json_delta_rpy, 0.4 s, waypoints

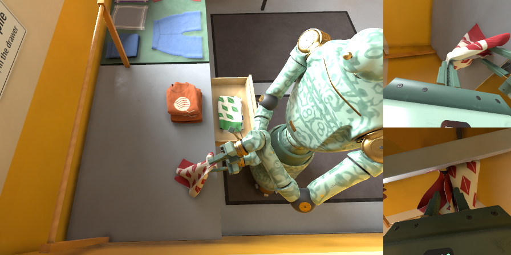R 590 85 861, 99 -5 -14, 5 100 0, 34. L 602 99 1005, 85 6 -53, -53 12 -84, 4. Base. Camera 737 320 1896, -9 -40 -91, -97 24 -1

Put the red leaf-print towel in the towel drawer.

{"right": {"position": {"x": 9.8, "y": -0.8, "z": -1.5}, "rotation": {"roll": 0.0, "pitch": 0.2, "yaw": 0.0}}, "left": {"position": {"x": 0.3, "y": -0.1, "z": 0.2}, "grip": 0.00}}
